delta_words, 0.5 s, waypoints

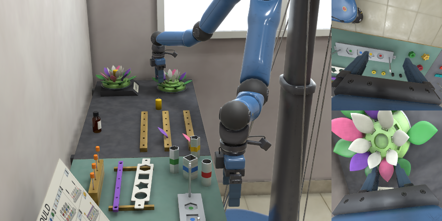R -46 841 2346, 2 100 2, 28 2 -96, 45. L 166 700 1052, 0 100 0, 2 0 -100, 94. Base. Camera 1729, -1 40 92, 100 1 0

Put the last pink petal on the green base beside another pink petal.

R right 2 up 66 near 13 cw 1 open 4 L right 0 B500500500
